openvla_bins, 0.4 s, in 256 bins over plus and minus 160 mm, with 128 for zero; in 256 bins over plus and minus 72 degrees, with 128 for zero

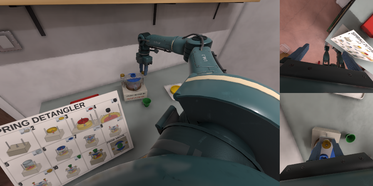R 24 -144 726, -1 75 66, 59 54 -60, 36. L -482 118 117, 0 75 66, 63 -52 58, 110. Base. Head -51 41. Camera 555, 0 -75 -66

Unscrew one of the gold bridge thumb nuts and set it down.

128 128 128 128 128 128 37 128 128 128 128 128 128 255 128 128 128 128 128
